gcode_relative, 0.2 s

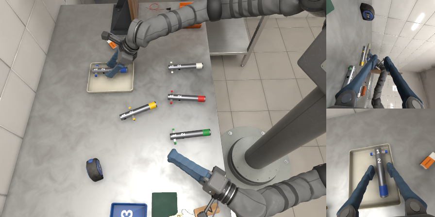R 667 -535 25, 55 -24 -80, -40 -92 0, 40. L 605 -57 129, 50 -87 0, 0 0 100, 22. Camera 694 93 801, -17 -42 -89, -91 42 -2

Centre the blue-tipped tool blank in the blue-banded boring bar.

T1 G91 G1 X0.4 Y0.0 Z0.9
